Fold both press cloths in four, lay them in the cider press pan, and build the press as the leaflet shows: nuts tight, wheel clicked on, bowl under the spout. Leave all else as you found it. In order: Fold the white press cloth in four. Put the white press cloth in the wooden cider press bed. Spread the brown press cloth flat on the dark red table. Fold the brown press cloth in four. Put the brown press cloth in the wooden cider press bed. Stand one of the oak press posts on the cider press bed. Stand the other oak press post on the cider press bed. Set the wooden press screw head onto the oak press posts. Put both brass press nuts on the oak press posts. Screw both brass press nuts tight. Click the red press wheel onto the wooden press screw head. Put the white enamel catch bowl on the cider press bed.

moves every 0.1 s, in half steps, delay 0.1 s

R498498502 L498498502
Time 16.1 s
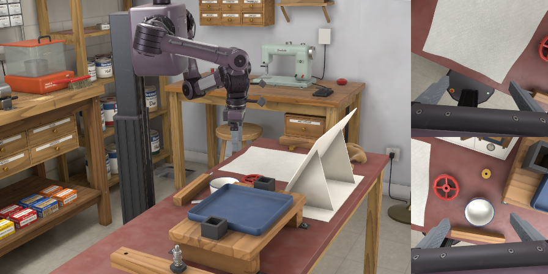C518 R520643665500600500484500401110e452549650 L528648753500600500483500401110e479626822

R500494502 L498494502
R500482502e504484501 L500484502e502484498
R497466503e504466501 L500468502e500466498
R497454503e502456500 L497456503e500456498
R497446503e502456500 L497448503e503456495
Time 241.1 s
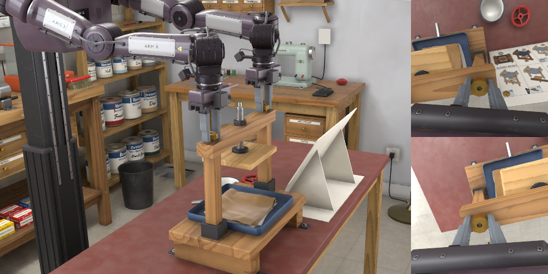C518 R499602556500600500571501570029e428542597 L538602624500600500578500563029e481533680

R495498503500574498500 L494498501498576500500
R496498501500536498500 L494498501498536500500
R496498501502472498500e495510497 L494498501500474500500
R496498501502418498500 L496498501500418500500
R492498500500396498500 L493496503498396500500e495520503
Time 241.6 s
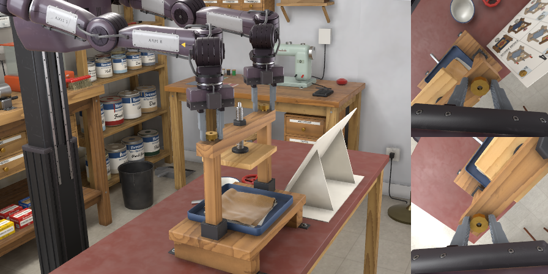C518 R499602556500600500595500532040e430538598 L539602624500600500597500522041e482531679

R492496500500392498500 L493496505498392500500
R491498502500392500500 L493496505500392500500
R493496503498392500500 L493496503500392500500
R494498501500392498500 L491498502500392500500e488528499
R494498501500394500500 L493498503500394500500e484532498
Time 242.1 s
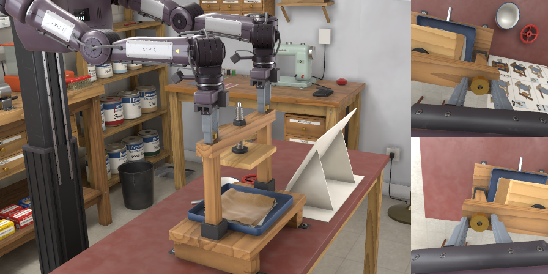C518 R499602556500600500521500598041e425547596 L539602624500600500531500595041e480537680

R494498501500394500500 L493498503500394500500
R494496501500394498500 L493496503500394500500
R496498501500394498500 L493496503500394500500
R496498501500398500460 L493496503500400500460
R496498501500426500500 L493498503500426500500
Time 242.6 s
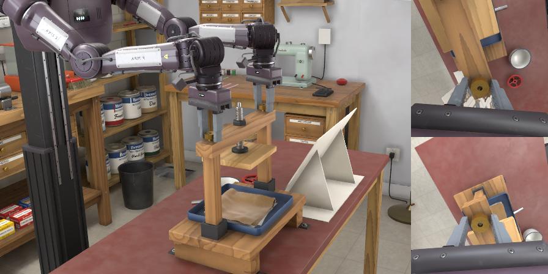C518 R499602556500600500426500568041e418556594 L538602624500600500435500576041e474548680

R496498501500466500500 L496498501500464500500
R498498502500528500500 L498498502500528498500
R498498502500582500500 L497498503500582498500
R498498502500604500500 L495498503500604500500
R498498502500608500500e521474505 L495498503500608500500
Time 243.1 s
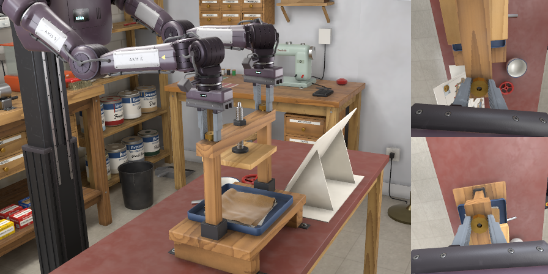C518 R498602556500600500424500564029e419555594 L538602624501600500431501572029e474548680

R498498502500608500500 L495498503500608500500
R498498502500608498500 L496498501500606500500
R498498502500608498500 L496498501500606500500
R498498502500606500500 L496498501500606500500
R498498502500606500500 L496498501500606498500
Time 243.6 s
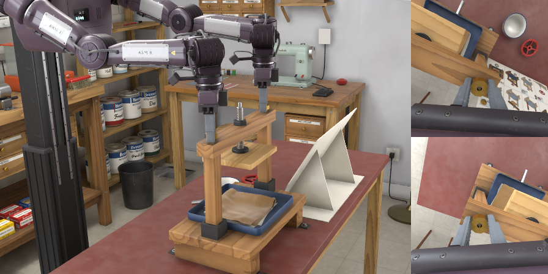C518 R499602556500600500517500599029e424548596 L538602624500600500527500596029e480537680

R496498501500608500500 L496498501498608498500e505484497
R495498503500608498500 L496498501498608500500
R495498503500602498512 L494498501500602500512
R496498501500574498500 L494498501500574500500
R496498501502536498500 L494498501498536500500
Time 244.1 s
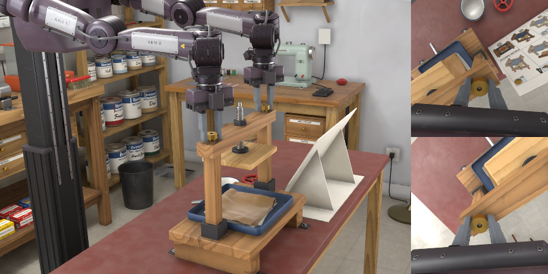C518 R499602556500600499593501537029e430538598 L539602624500600500596500528029e482531679

R496498501502474498500e495508497 L494498501498474500500
R494496501500418498500 L495498505500418500500e496514501
R491498502498394500500 L493496505500396500500
R491498502498392500500 L491498504500392500500
R491496502500392500500 L493496503500392498500
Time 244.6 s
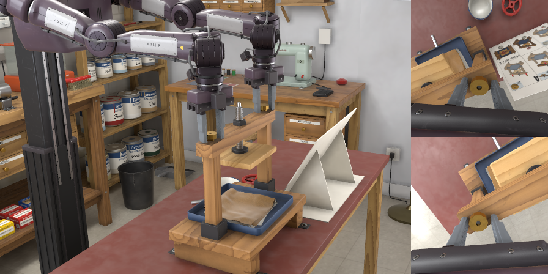C518 R499603556500600500574500567041e428542597 L539603623500600500581500559041e481533680

R492496500500392500500 L493498503500394500500
R494498501500394500500 L493496503500394500500e488526499
R494498501500394500500 L493498503500394500500
R494498501500394500500 L491498502500392500500
R493498503500394500500 L493496503500392500500
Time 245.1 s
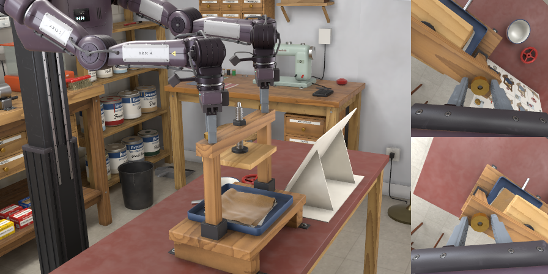C518 R499603556500600500480500598041e422551595 L539602623500600500491500600041e478541680

R496498501500394498500 L493498503500394500500
R496498501500398498460 L493498503500400500460
R496498501500426500500 L493498503500426500500
R496498501500458500500 L495498503500458498500
R498498502500482500500 L495498503500482498500
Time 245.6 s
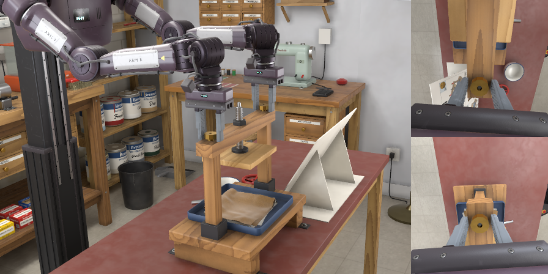C518 R498603556500600500409500542041e417557594 L538602624500600500415500552041e472550679

R498498502500494500500 L495498503
hold
hold
hold
hold
R496496501500546500500 L496498501500546500500
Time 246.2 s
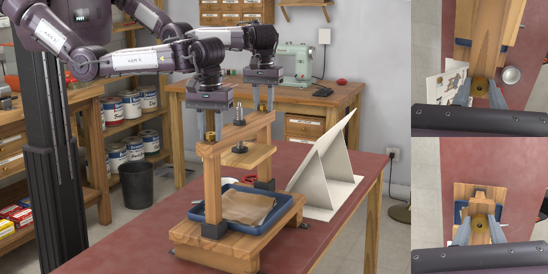C518 R499603556500600500406500534030e417557594 L538602624501600500411501545030e472551679

R496498501500594500500 L496498501500592500500
R498498502500608500500e520476503 L495498503500606500500
R498498502500606500500 L495498503500606500500
R498498502500606498500 L495498503500606500500
R498498502500608498500 L495498503500606500500
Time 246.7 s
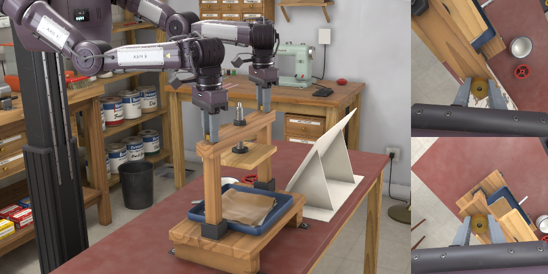C518 R498603556500600500466500594029e420553594 L538602624500600500476500597029e477543680

R498498502500608500500 L498498502500606500500
R498498502500606500500 L498498502500608500500
R496498501500606498500 L496498501498606500500
R496498501500608498500 L496498501498606498500
R496498501500608498500 L496498501498608498500e501490496
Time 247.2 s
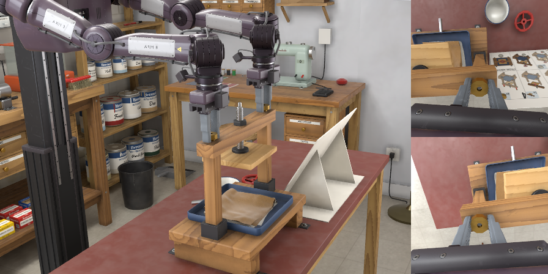C518 R499603556500600500564500577029e427543597 L538602624500600500571500571029e481533680

R495498503500602498512 L496498501500602500512
R496498501500574498500 L494498501500574500500
R496498501502534498500 L494498501498536498500
R496498501502472498500e495508495 L494498501498476498500
R496496501500418498500 L494498501498420500500
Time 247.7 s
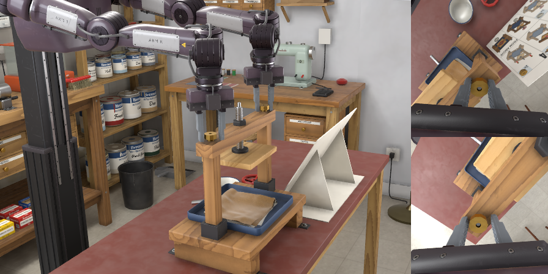C518 R499603556500600500597500526041e431536598 L538603624500600500599500515030e482531679

R494498501498396500500 L493498503500394500500
R491496502500392500500 L493496505500390500500
R491498502500392500500e481534492 L493496503498392500500e493522503
R493498503500394498500 L493498505500394500500
R492498500500394500500 L493498505500394500500
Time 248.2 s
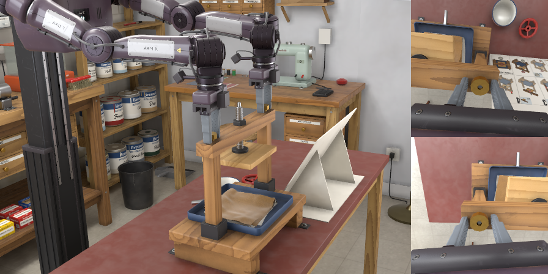C518 R499603556500600500531500595041e426545597 L539603624500600499541500591041e481535680

R494496501500392500500 L493496503500392500500
R494498501500394500500 L493498503500392500500e484530498
R496498501500394498500 L494496501500394500500
R494498501500394498500 L493498503500394500500
R496496501500398500460 L493496503500400500460
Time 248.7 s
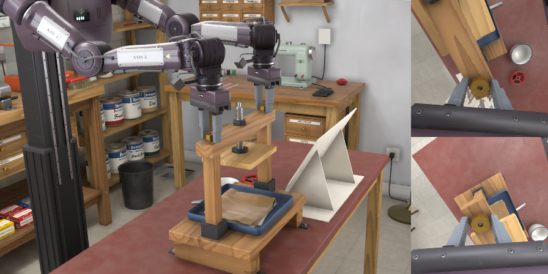C518 R499603556500600500434500575041e420554594 L539602623500600500443500582041e477544680

R496498501500426500500 L493498503500426500500
R496498501500466500500 L495498503500464500500
R496498501500528500500 L495498503500528498500
R498498502500582500500 L496496501500582498500
R497498503500604500500 L496496501500604500500
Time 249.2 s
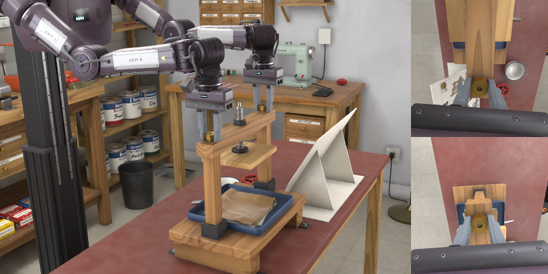C518 R498603556500600500417500556029e418556594 L538603624501600500424501565029e473549680

R497498503500608498500 L495496503500608500500
R498498502500610498500 L495496503500608500500
R500498502500610500500e529462509 L495496503500606500500
R498498502500610500500 L496496501500606500500
R496498501500610498500 L496496501500608500500
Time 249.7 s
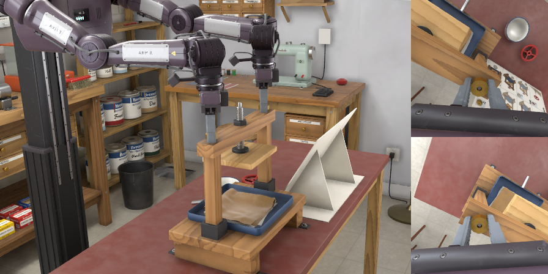C518 R499603556500600500506500600029e423549595 L538603624500600500517500599029e480538680

R496498501500610498500 L496496501500608500500
R495498503500608500500 L496496501498606500500
R495498503500608498500 L496496501498606500500e502490498
R495498503500602498512 L496496501498602500512
R496498501502574498500 L494496501498576500500
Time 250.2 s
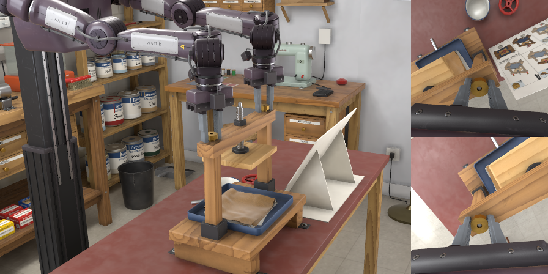C518 R499603556500600499589501546029e429539598 L539603624500600501593500537029e482531679

R496498501502536498500 L494496501498536498500
R494498501500470498500 L494496501498470498500
R494498501500412498500e488526497 L493498503498412500500
R493496503500388498500 L493498505498388500500
R491496502500384500500 L493498505500384500500
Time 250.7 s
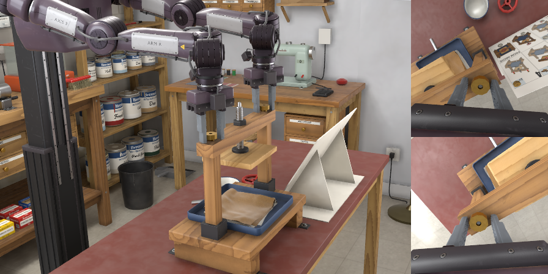C518 R499603556500600500579500561041e429539598 L539603623500600500585500553041e482532679

R492496500500384500500 L493498505500382500500
R494498501500384500500e477536491 L493498503500384500500
R494498501500384500500 L493498503500384500500
R493498503500384500500 L491498502500384500500
R494496501500386498500 L491496502498384500500e482536498
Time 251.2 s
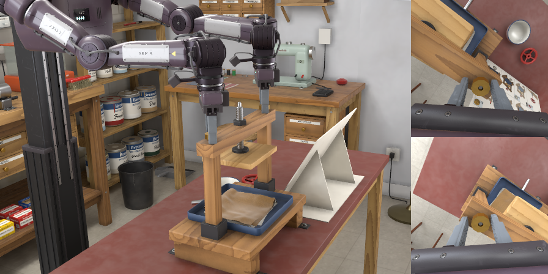C518 R499603556499600500478500598041e423550595 L539603624500600500489500599041e480538680

R494498501500386498500 L493496503498384500500e478540497
R496498501500384498500 L493498505500384500500
R496498501500390500460 L493498503500390500460
R496498501500422500500 L495498503500422500500
R498498502500456500500 L496498501500456500500
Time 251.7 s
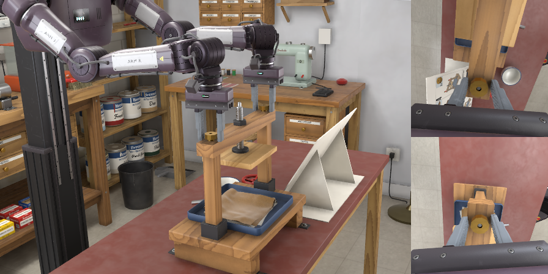C518 R498603556500600500404500528041e417557594 L538603624500600500407500538041e473550680

R498498502500482500500 L496498501500480500500
R498498502500496500500
hold
hold
hold
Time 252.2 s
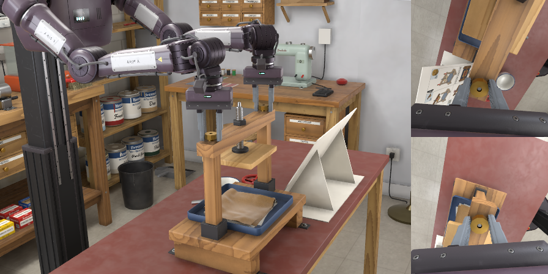C518 R499603556500600500401500515031e417558594 L538603624500600500403500525031e471551679

hold
R496498501500516500500 L495496503500516500500
R496498501500530500500 L495496503500532500500
R497498503500536500500 L495496503500536500500
R497498503500536500500 L495496503500536500500
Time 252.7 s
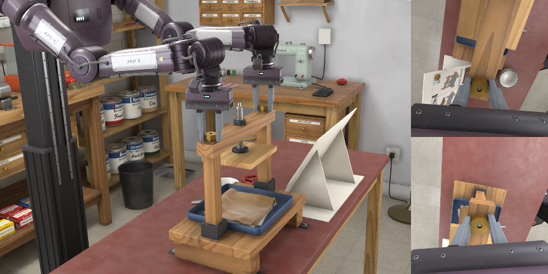C518 R498603556500600500405500530031e417557594 L538603624500600500408500539031e472550679

R498498502500536500500 L496496501500536500500
R496498501500534498500 L496496501500534498500
R495498503500524498500 L495496503500524498500
R498498502500516500500 L495496503498516500500
R498498502500512500500 L495496503498512500500
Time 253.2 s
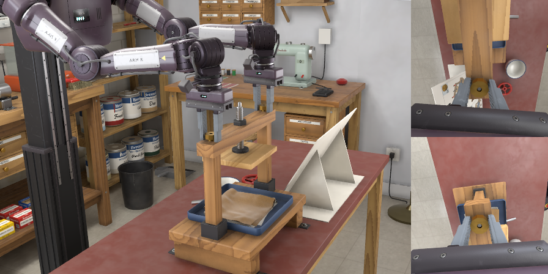C518 R498603556500600500417500556031e418556594 L538603624500600500423500564031e475547680

R496498501500512500500 L496496501500512500500
R496498501500512500500 L496496501500512500500
R498498502500514500500 L495496503498514498500
R497498503500522500500 L495496503498522498500
R495498503500530498500 L495496503500530500500
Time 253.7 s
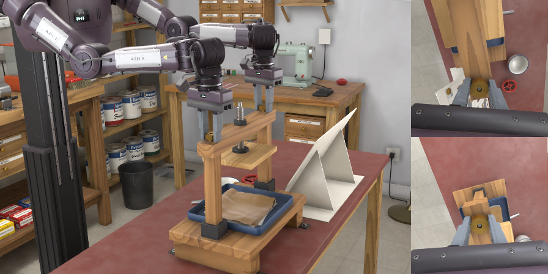C518 R499603556500600500425500566031e419555594 L538603624500600500432500573031e475546680

R498498502500534500500 L495496503500534500500
R498498502500536500500 L495496503500536500500
R495498503500536500500 L495496503500536500500
R495498503500534500500 L493496503498534500500
R498498502500526500500 L493496503498526498500
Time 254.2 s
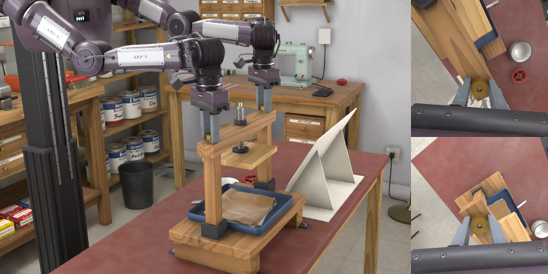C518 R498603556500600500450500587031e420554594 L538603624500600500460500592031e478542680

R498498502500518500500 L495496503498516498500
R498498502500514500500 L495496503500512500500
R495498503500500500500 L495498503500500500500
R495498503
hold
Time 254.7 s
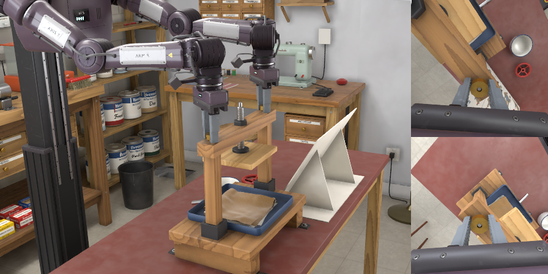C518 R499603556500600500460500592031e421552595 L538603624500600500469500595031e478541680

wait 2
L495498505500502500500
L495498505500514500500
L495498505500528500500
L495498503500536500500
L495498503500536500500
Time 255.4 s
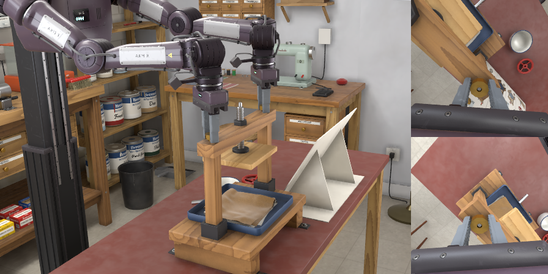C518 R499603556500600500459500591031e421552595 L538603624500600500482500598031e479540680

L495498503500528500500
L495498503500520500500
L493498503500514500500
L493498503500512500500
L493498503500514500500
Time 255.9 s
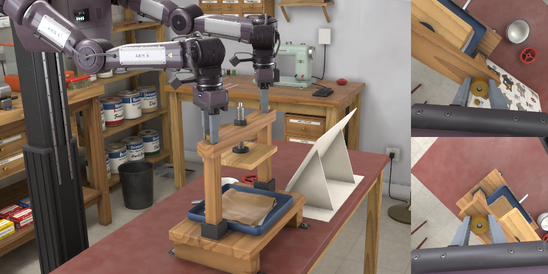C518 R499603556500600500459500591031e421552595 L539603624500600500502500600031e480538680

L493496503500514500500
L493496503500512500500
L493496503498512500500
L494496501498512500500
L496498501500512500500
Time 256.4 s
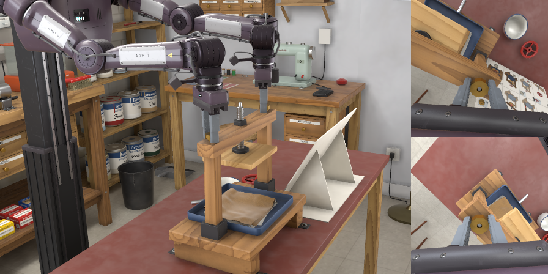C518 R499603556500600500459500591031e421552595 L538603624500600500514500599030e480537680

L496498501500512500500
L494498501500514500500
L493498503500522500500
L493498503498530500500
L494498501498536500500
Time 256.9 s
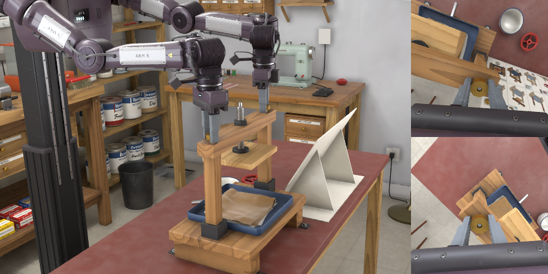C518 R499603556500600500459500591031e421552595 L539603624500600500530499595029e481535680

L495498503500494500500
hold
hold
hold
hold
R495498503500516500500 L495498503500514500500
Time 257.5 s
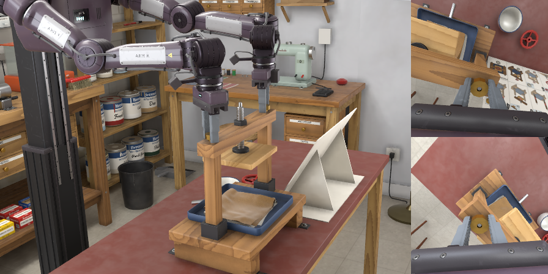C518 R499603556500600500459500591031e421552595 L539603624500600500532500595029e481535680

R495498503500530500500 L495498503500528500500
R495498503500536500500 L493498503500536500500
R494498501500538500500 L493498503500540500500
R494498501500538500500 L493498503500540500500
R494498501500538500500 L493498503500540500500
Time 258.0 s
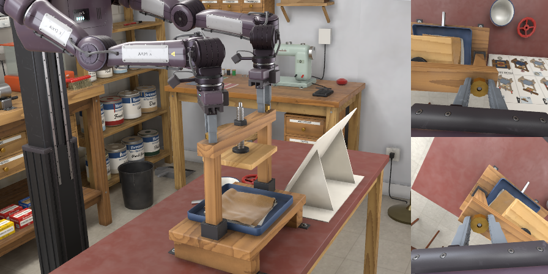C518 R499603556500600500487500599030e423550595 L539603624500600500555500583029e481533680

R496498501500536500500 L493498503500542500500
R496498501500536500500 L493498503500540500500
R496498501500524500500 L493498503500526500500
hold
hold
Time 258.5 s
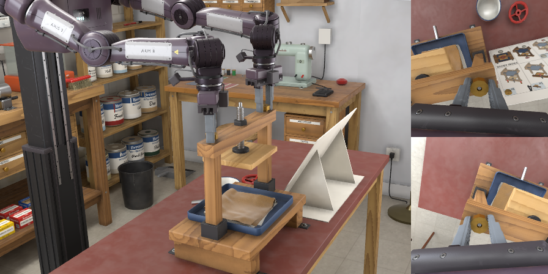C518 R499603556500600500512500599029e425547596 L539603624500600500576500565030e482532679

R494498501500520500500 L491498504500518500500
R494498501500536500500 L491498504500534500500
R494496501500540500500 L493498503500540500500
R494496501500540500500 L493498503500540500500
R494496501500540500500 L493498503500538500500e498504500
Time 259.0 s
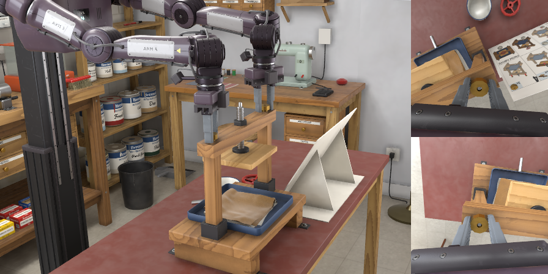C518 R499603556500600500534500594030e426545597 L539603624500600500589500546032e482531679

R493496503500536500500 L493498503500534498500
R493496503500524500500 L491498502500522498500
L491498504500508500500
hold
hold
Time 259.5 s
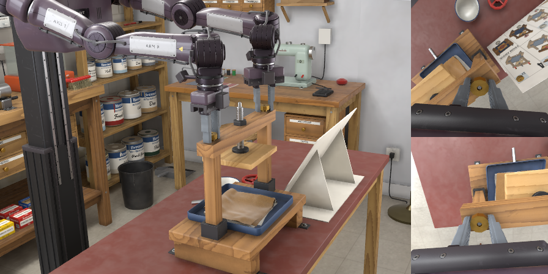C518 R499603556499600500552500585031e428542597 L539603624500600501596499527031e482532680

hold
R494496501500502498515 L493498503500500500515
hold
hold
hold
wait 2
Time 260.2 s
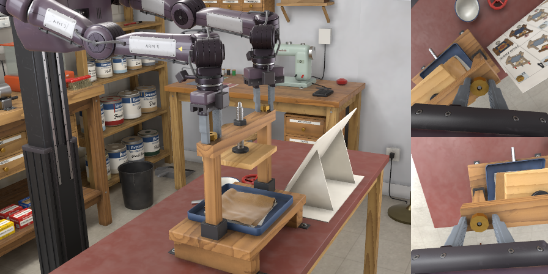C518 R499603556500600500553500585046e428542597 L539603624500600501596499527031e482532679

hold
hold
R491492502500496500500 L493492505498494500500
R491468502497470497500 L493468505497470497500
R489446502495446495500e486518482 L493446505497446495500e502502502
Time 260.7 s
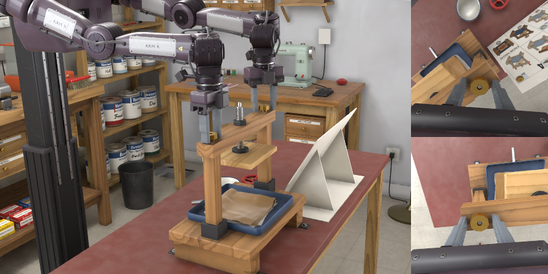C518 R499602556500600500549500587046e428543597 L539602624500600500595500532046e482532680

R481456504495446495500 L486454507495444497500e496516501
R472478508495456497500 L478478507494454499500e484540498
R469490509493460496500 L478490507494460499500e466560488
R469492509493460496500 L479492510494460499500e453564479
R462494514491450494500 L474494517494450499500e434574473
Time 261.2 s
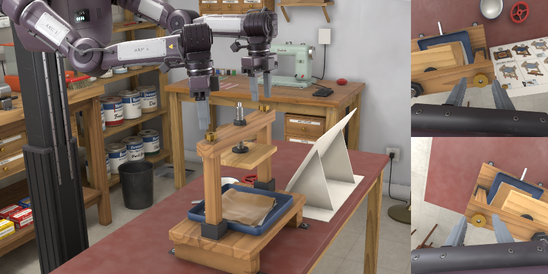C518 R495594558506600495505505600046e419552590 L537594625505600495570500572046e478541679

R450498519487434493500e427568487 L468496525493436496500e417584477
R441506524483426494500e415576503 L460498530489424495500e418584498
R437512523479422493500e419566512 L460498530489418495500e432578521
R437522523475422494500 L463504528486418497500e444570540
R439536523472422498500 L467512529482420498500e449564552
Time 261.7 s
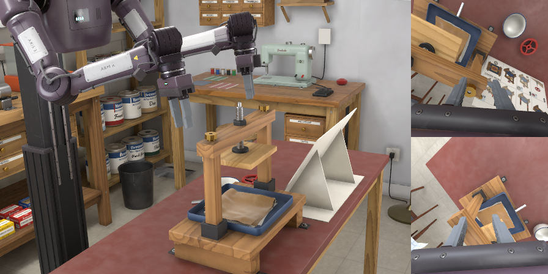C518 R480596563519597487443522579046e397570586 L528594632512599491509508599046e455563675

R441542524470422497500 L468518532480420499500e449560562
R442544522470422497500 L466524533475420501500e447556570
R442544520471426500500 L462526532473420502500e443548571
R443546518473432500500 L461528534473420502500
R444550514479438503500 L465532535473422502500
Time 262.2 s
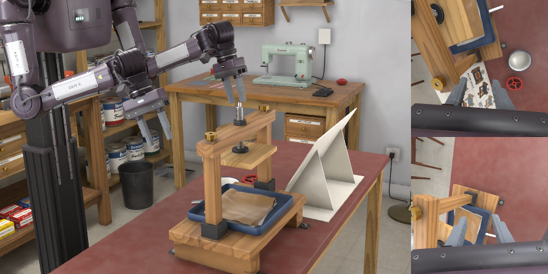C518 R464608568534592479408537513046e371584602 L519600640522596482438528573046e438580692

R446552510480446508500 L469534536471422502500
R462538506486462507500 L480526526479442501500
R483516502e482498525 L491512510492476500500
Re484500496
R498500498500500500500
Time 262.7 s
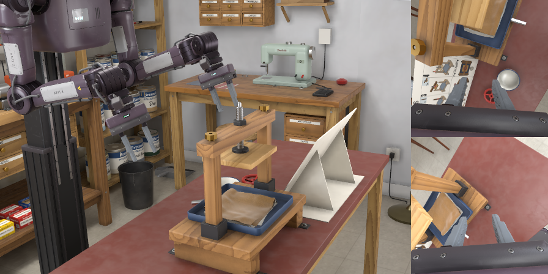C518 R454617570537591481408532476046e361586626 L513606646532592479412537529046e428585709

R490508500498492502500e486498507 L496506507496490501503
R468528505491472504500e477494538 L494528527485460501500
R459536507487464505500e480492551 L492538535482448500500
R475520509491478502500e488496524 L493522523489470502500
R493504503e491500494 L498504508
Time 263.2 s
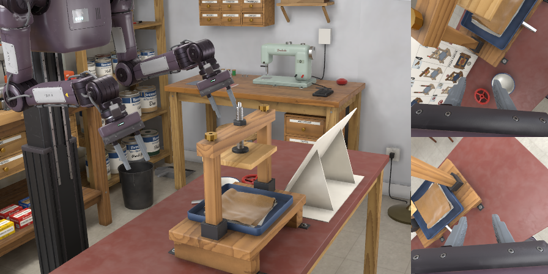C518 R449623571538591482414528458046e355585632 L512612651536591479407537502049e425586717

Re492502482 L502500498500500500500
R497506495500494500500e491500486 L502508500498496500509
R475524501493476505500e484496507 L508534520490476500500
R453544508486458507500e478492526 L513562542482458500509
R446552510484450507500e474492525 L521578554480452499500
